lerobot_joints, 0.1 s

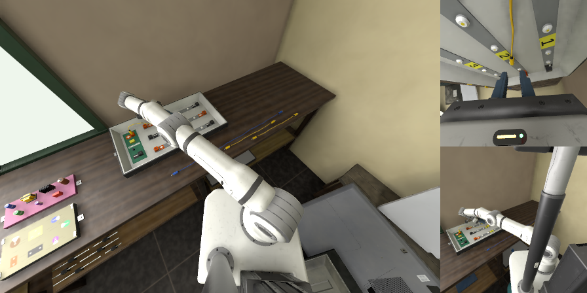R joints -53 77 30 -38 101 -50, 573 455 65, 24 -69 -68, 96 28 5, 23. Torso joints 474. Camera -7 153 686, 53 2 -85, 4 -100 0
{"j1.pos": -52.9, "j2.pos": 77.4, "j3.pos": 29.6, "j4.pos": -38.0, "j5.pos": 101.0, "j6.pos": -50.1, "grip.pos": 21, "t1.pos": 473.8}

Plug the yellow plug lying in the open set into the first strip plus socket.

{"j1.pos": -52.5, "j2.pos": 78.8, "j3.pos": 27.9, "j4.pos": -37.7, "j5.pos": 102.0, "j6.pos": -53.9, "grip.pos": 21, "t1.pos": 473.9}
